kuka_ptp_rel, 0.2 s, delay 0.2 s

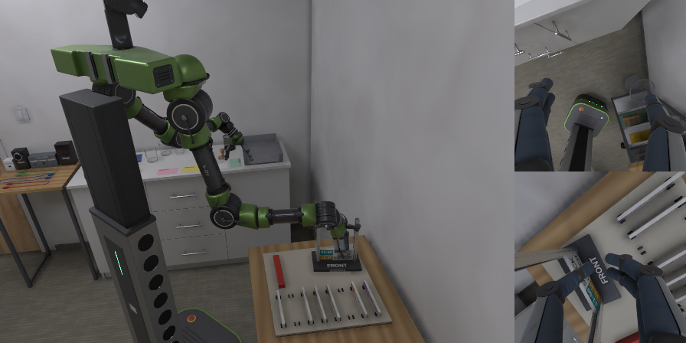R joints 56 6 89 40 -69 97, 413 -605 929, 14 -24 -96, -96 -27 -7, 16, tips 0 -17 145, 12 16 147, -12 16 147. L joints 7 36 53 40 -76 100, 714 221 972, 7 -1 -100, 39 -92 3, 126, tips 0 75 145, 12 -74 147, -12 -74 147. Torso joints 774. Base. Camera -591 -1088 1870, 65 59 -47, 64 -76 -6

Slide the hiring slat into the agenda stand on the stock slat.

R: PTP_REL {A1 0.69, A2 4.35, A3 -6.54, A4 -10.47, A5 6.61, A6 16.25}
R: GRIP(15.6)
L: PTP_REL {A1 -0.01, A2 -0.03, A3 0.07, A4 -0.01, A5 -0.02, A6 0.03}
